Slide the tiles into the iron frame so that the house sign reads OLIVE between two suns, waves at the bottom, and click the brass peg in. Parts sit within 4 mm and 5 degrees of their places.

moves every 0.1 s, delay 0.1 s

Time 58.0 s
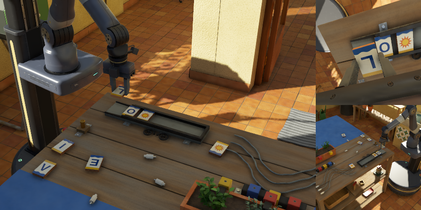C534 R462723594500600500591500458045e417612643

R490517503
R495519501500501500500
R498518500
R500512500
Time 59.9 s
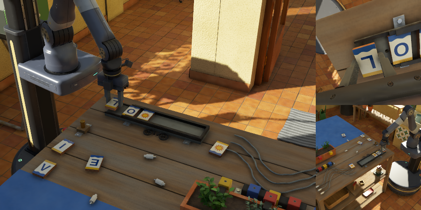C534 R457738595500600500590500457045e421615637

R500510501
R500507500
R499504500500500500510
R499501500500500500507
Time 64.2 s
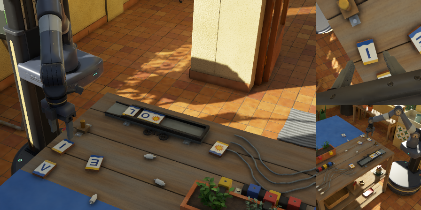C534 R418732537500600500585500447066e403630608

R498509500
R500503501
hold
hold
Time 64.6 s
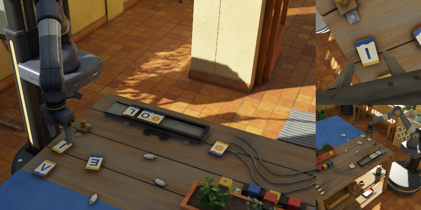C534 R418734537500600500584500446066e403631608

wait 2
R500501501
R501504502
R501511502
R501517502
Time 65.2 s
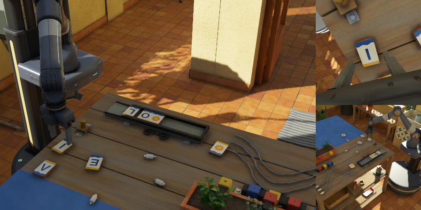C534 R418735537500600500584500446066e404631607

R500518501
R500515501
R500510501
R500504501
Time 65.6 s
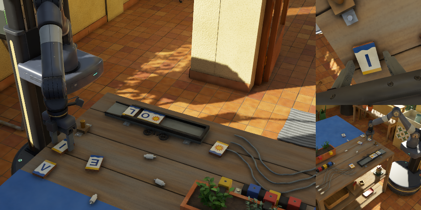C534 R418743537500600500584500446066e404634605

hold
R499499501500500501474
hold
R500499500
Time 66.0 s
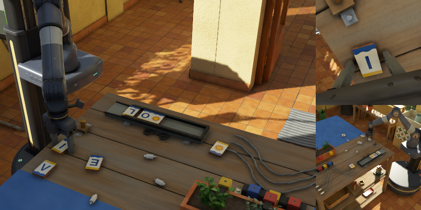C534 R418744538500600500584500446063e405635604

hold
hold
hold
R500499501500501499494
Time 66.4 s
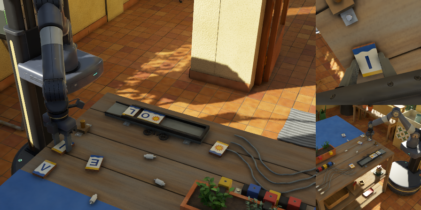C534 R418744537499600500584500446045e405635604

hold
R500500501500500500500
hold
hold
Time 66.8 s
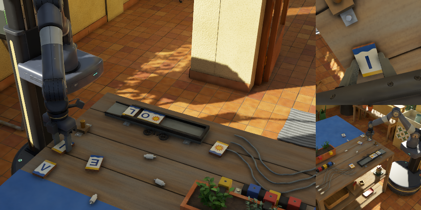C534 R418744538499600500584500446045e405635604

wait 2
R500496501
R500492501
R500481501
R501471503
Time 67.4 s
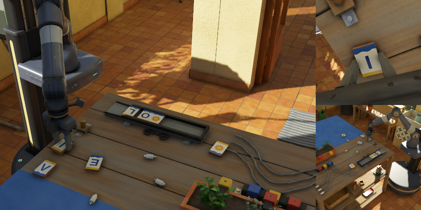C534 R418740538500600500584500446045e404633606

R506466510500499500500
R512468518
R520477528500498500500
R525487536
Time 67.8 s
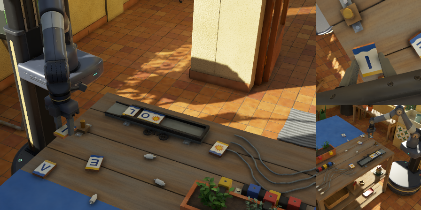C534 R423728545500600500585500447045e405625615

R529494541500498500500
R529498541501497500500
R529500541501497500500
R529500542500497499500
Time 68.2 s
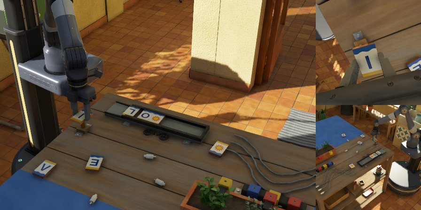C534 R435726563499600500587501451045e410618626

R530499543500497499500
R529499542501497500500
R530499542501497500500
R529500540
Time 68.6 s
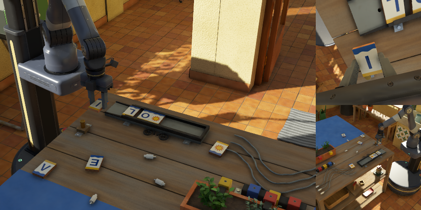C534 R446726579499600500589501454045e413614634

R525504535500498499500
R520510529
R513515519501499500500
R507518510501499500500
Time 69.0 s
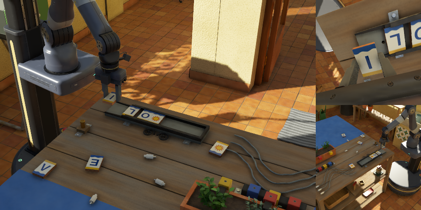C534 R456729594500600500590500457045e416612641

R502514504
R499507501
R499503500
hold
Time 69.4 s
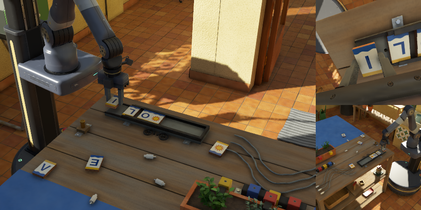C534 R457735595500600500590500457045e420614639

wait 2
R499500500
R499502500
R499506500
R499509499
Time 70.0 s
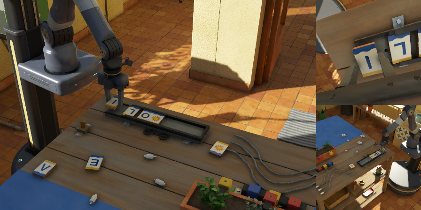C534 R457736595500600500590501457045e420615638

R499510499
R499510500
R500507500
R500503500499500500510
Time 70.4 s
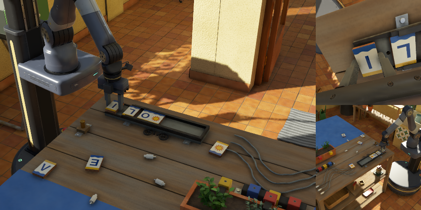C534 R457740595500600500590500457045e422616636

R500501501499500500507
hold
hold
hold
R501499499
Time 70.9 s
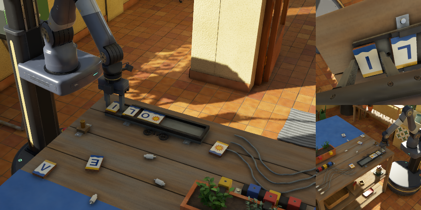C534 R457741595500600500590500457052e422617636

R505498497
R512498494
R518499492
R523499489
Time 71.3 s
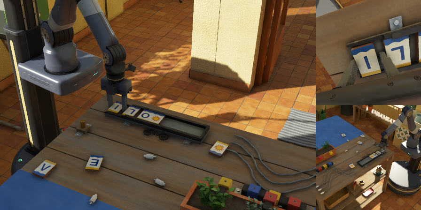C534 R461740594499600500590500457051e424617635

R524499488
R524499488
R521500490
R514500493
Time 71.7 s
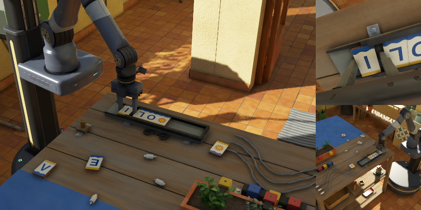C534 R472740589499600500590500457051e429621632

R507499496
R503499498500500499500
hold
R499500500
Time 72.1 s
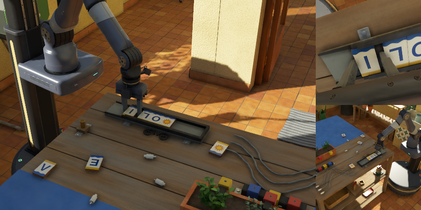C534 R475740587500600500590500457052e431624631

hold
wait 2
R498498501
R498495501
R497486501
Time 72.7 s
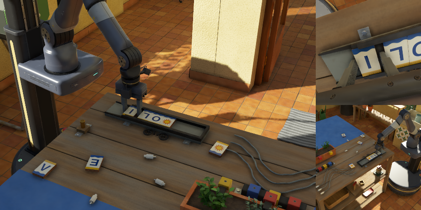C534 R474740587500600500590500457052e431623631

R496477499
R492472494
R487472487500500500514
R479480477
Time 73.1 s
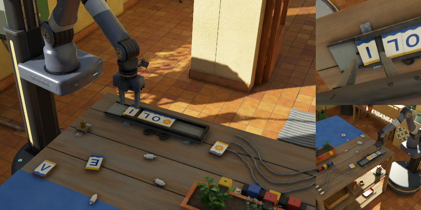C534 R472730585500600500590500457052e427620634

R472490469
R467497463
R466499462
R465499461
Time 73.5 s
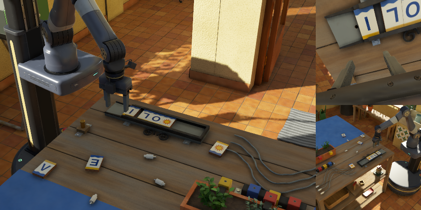C534 R460726571500600500590500457066e421619630

R466499462
R466500462
R466500462
R466499462
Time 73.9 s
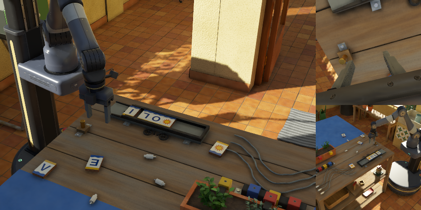C534 R444726552500600500590500457066e415625618

R466499462499501501500
R467500463
R467500463
R466499462500500500500
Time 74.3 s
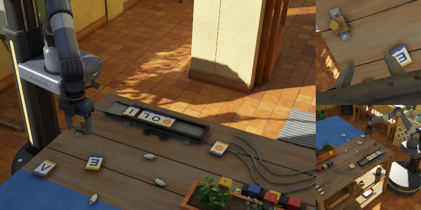C534 R432726536500600500590500457066e410630611

R466499463
R466500462
R467500463
R471503467
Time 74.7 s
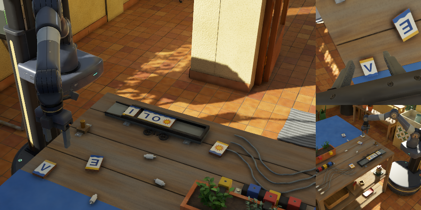C534 R417726519500600500590500456066e404640600

R475508473
R484514483
R491517491
R497513497
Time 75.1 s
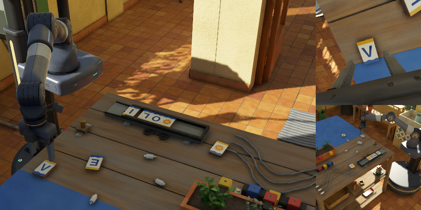C534 R408732508500600500590500456066e399655590

R499507500
R501503501
hold
R500499501
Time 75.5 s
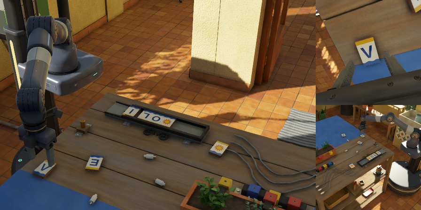C534 R408734508500600500590500456066e399656590

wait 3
R500499502
R501498502
hold
R500499501
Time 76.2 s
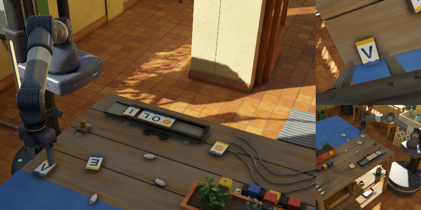C534 R408734508500600500590500456066e400656590

hold
hold
R500501501
R500504502
R501511503
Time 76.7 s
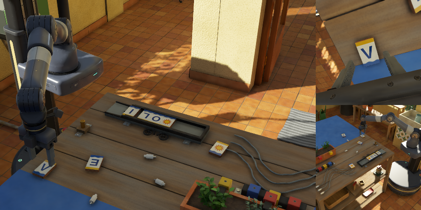C534 R408735508500600500590500456066e399656590

R501516502
R500518502
R500515501
R500510501
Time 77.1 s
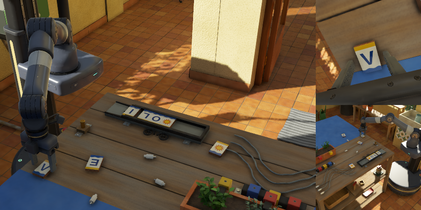C534 R408742509500600500590500456066e400657589

R500504501
hold
R500499501500500500474
hold
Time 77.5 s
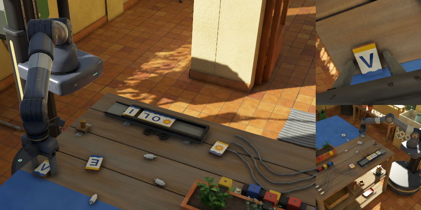C534 R409744509500600500590500456065e400659589

hold
hold
R499499501
hold
R500499501500500500494
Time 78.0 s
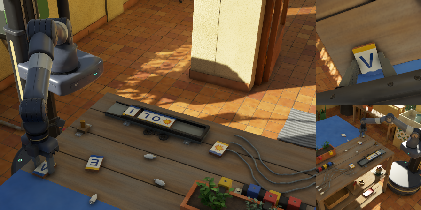C534 R408744509500600500590500456045e400659589

R500499501
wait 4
R500496501
R500491501
R500479501499501500500
R501470503499502500500
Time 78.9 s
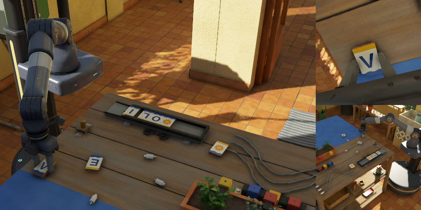C534 R408741509500600500590500456045e400658589

R504466508500507500500
R507468513501513500500
R511476520500519500500
R514488525500525500500
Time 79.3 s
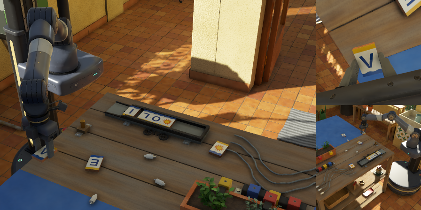C534 R411728513500600500583500444045e400650593

R516495527500527499500
R516498527500528499500
R516498528500529500500
R516499528501529500500
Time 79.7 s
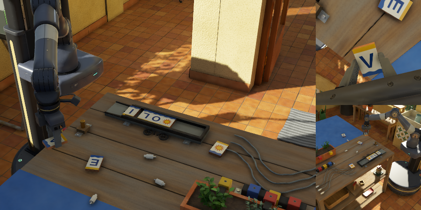C534 R417726524500600499553499415045e403638601

R515499528501529499500
R516499528500528499500
R516499527500528500500
R516499528501529500500
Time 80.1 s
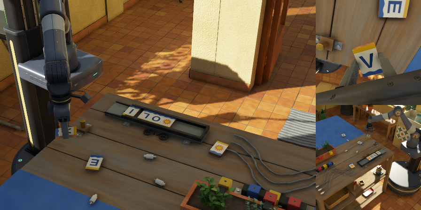C534 R425726538500600500507500400045e406628611

R515499528501529500500
R516499528500528500500
R516499527500528499500
R516499527500529499500
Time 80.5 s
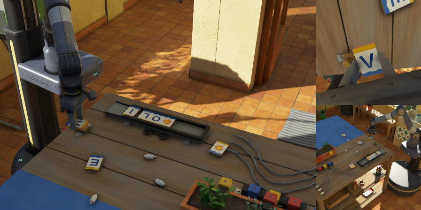C534 R431726549499600500469500405045e408624616

R515499527500529500500
R515499527501528500500
R516499528501529499500
R516500527500529499500
